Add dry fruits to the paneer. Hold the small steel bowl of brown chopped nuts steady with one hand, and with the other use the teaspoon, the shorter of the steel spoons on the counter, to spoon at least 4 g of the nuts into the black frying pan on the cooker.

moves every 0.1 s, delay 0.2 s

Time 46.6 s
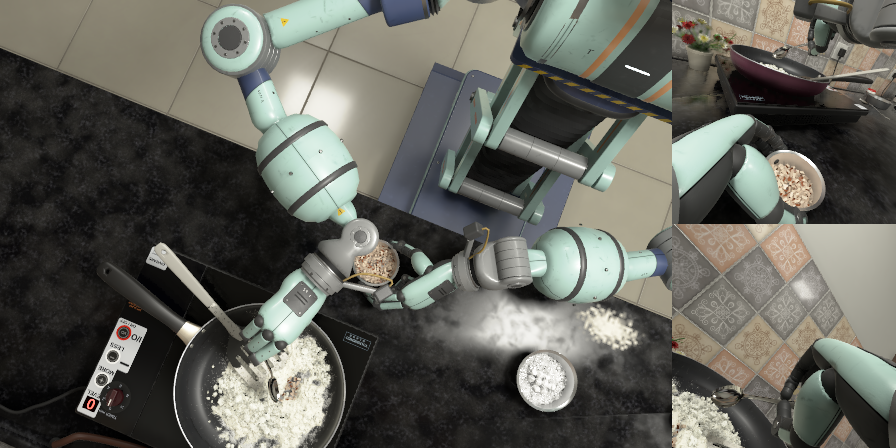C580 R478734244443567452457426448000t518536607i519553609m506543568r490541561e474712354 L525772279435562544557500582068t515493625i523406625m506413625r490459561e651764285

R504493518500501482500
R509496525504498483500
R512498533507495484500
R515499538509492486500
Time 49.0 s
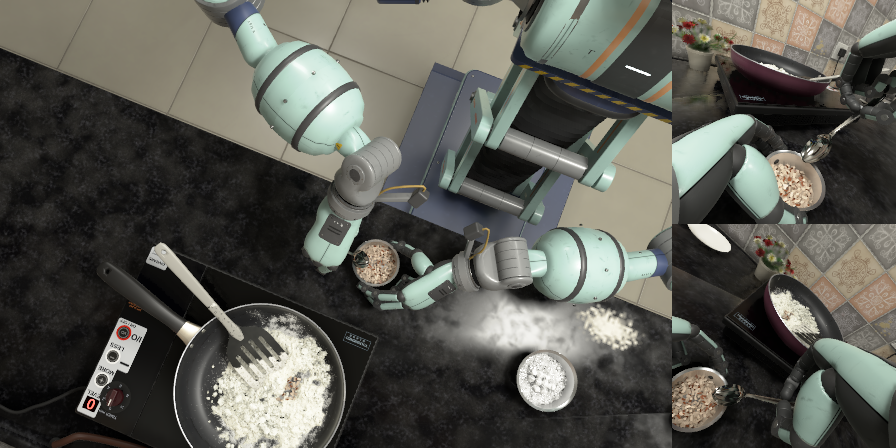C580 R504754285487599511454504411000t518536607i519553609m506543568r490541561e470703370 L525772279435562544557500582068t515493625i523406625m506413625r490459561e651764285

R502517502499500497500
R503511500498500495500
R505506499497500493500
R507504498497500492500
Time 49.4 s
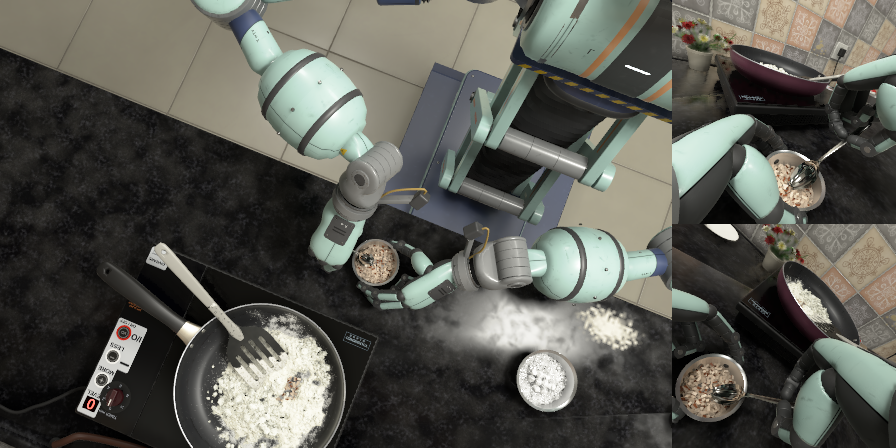C580 R505762285491599510455504411000t518536607i519553609m506543568r490541561e471706371 L525772279435562544557500582068t515493625i523406625m506413625r490459561e651764285

R509503498497500493500
R510502498498500495500
R509502498498500494500
R503505500496500490500
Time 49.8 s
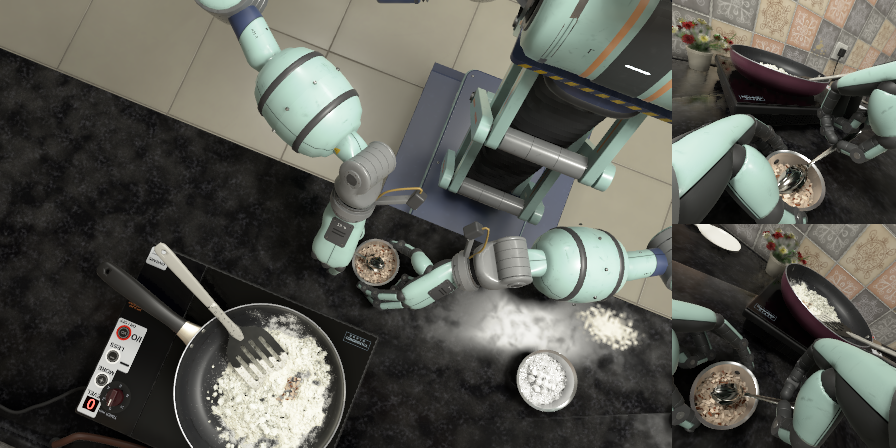C580 R508763284500600506455505411000t518536607i519553609m506543568r490541561e471706372 L525772279435562544557500582068t515493625i523406625m506413625r490459561e651764285

R495508503494501485500
R492509506493501483500
R493509505493500483500
R495508504493500483500
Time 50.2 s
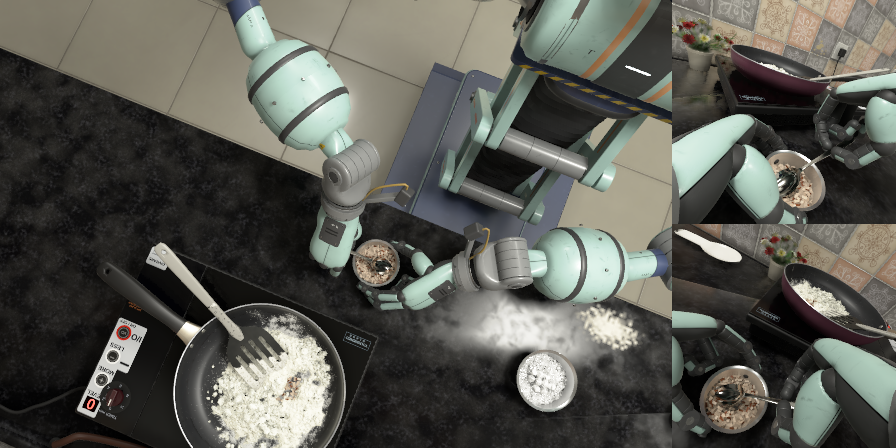C580 R509766284517599500456508411000t518536607i519553609m506543568r490541561e471705378 L525772279435562544557500582068t515493625i523406625m506413625r490459561e651764285

R496505503494500484500
R496498504497500494500
R495492505501500506500
R497490505504500512500
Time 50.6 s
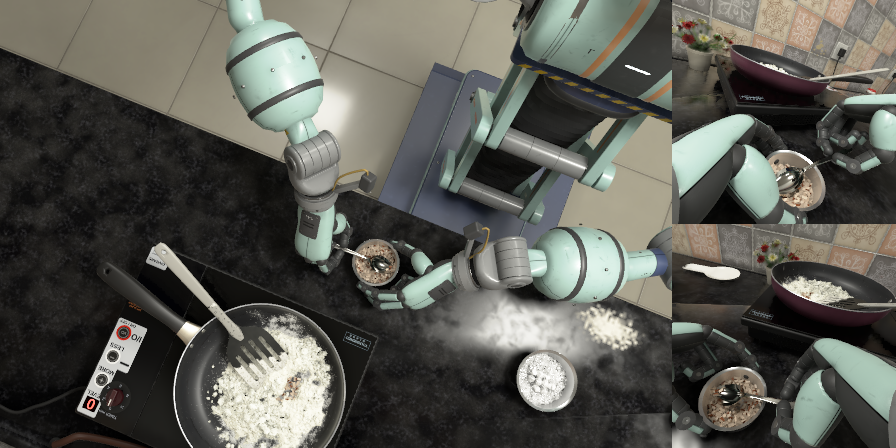C580 R508769285539592492458510410000t518536607i519553609m506543568r490541561e471702388 L525772279435562544557500582068t515493625i523406625m506413625r490459561e651764285

R497490505505500513500
R497490505505500513500
R497492505505500512500
R501497503504500511500
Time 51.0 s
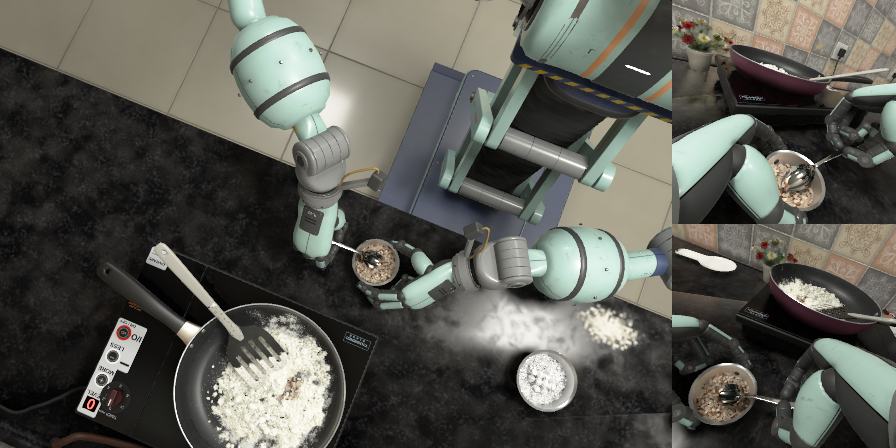C580 R505765287523597497456508410000t518536607i519553609m506543568r490541561e471701388 L525772279435562544557500582068t515493625i523406625m506413625r490459561e651764285

R506502501503500509500
R509504498501500503500e499509478
R509504497499500497500e500506484
R509503497498500495500e500505488
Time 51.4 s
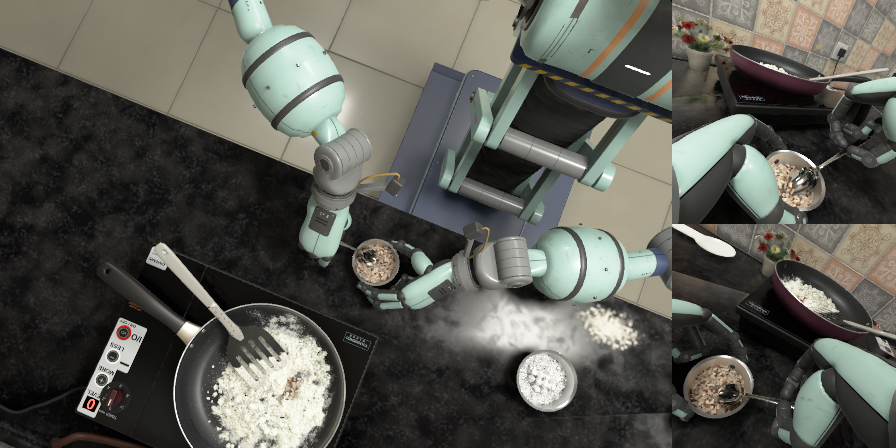C580 R506765287509600502455506411000t518536607i519553609m506543568r490541561e471703383 L525772279435562544557500582068t515493625i523406625m506413625r490459561e651764285

R509504498498500494500
R503506500496500490500
R497508502494500485500
R495507504493500483500
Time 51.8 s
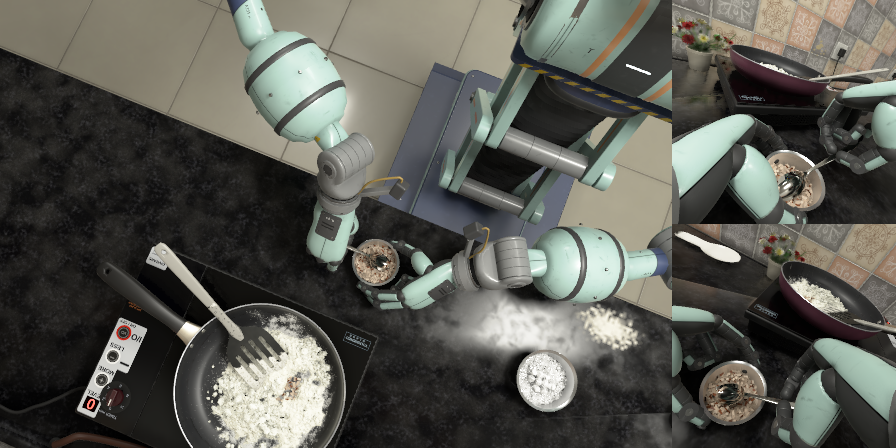C580 R509767285518598500456508410000t518536607i519553609m506543568r490541561e471704381 L525772279435562544557500582068t515493625i523406625m506413625r490459561e651764285

R495503504494500484500
R492497502498500495500
R490491499502500507500
R490488497505500513500
